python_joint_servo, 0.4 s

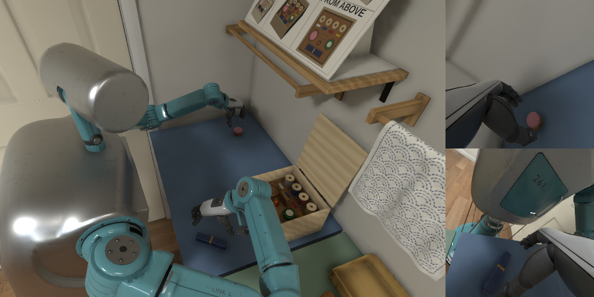R joints 80 41 -76 119 107 -78 -61, 340 -94 92, 0 0 -100, -71 70 0, 96, tips 15 -12 123, 21 105 124, 4 106 126. L joints 55 38 -28 94 22 -82 41, 651 346 108, 13 5 -99, -94 -32 -14, 61, tips 15 -9 124, 21 -85 125, 4 -85 125. Torso joints 210. Base. Camera 164 -501 807, 33 67 -67, 90 -43 2
right.servo_j([1.404, 0.718, -1.331, 2.086, 1.869, -1.365, -1.072])
right.gripper.move(0.096)
right.move_thumb(0.015, -0.012, 0.123)
right.move_index(0.021, 0.105, 0.124)
right.move_middle(0.004, 0.106, 0.126)
left.servo_j([0.961, 0.667, -0.488, 1.647, 0.378, -1.428, 0.716])
left.gripper.move(0.061)
left.move_thumb(0.015, -0.009, 0.124)
left.move_index(0.021, -0.085, 0.125)
left.move_middle(0.004, -0.085, 0.125)
torso.move(0.210)
base.move(0.000, 0.000, 0.000)

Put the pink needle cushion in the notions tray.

right.move_thumb(0.015, -0.012, 0.124)
right.move_middle(0.004, 0.107, 0.126)
left.servo_j([0.973, 0.659, -0.489, 1.582, 0.394, -1.393, 0.685])
left.gripper.move(0.066)
left.move_thumb(0.015, -0.007, 0.124)
left.move_index(0.021, -0.087, 0.125)
left.move_middle(0.004, -0.087, 0.125)
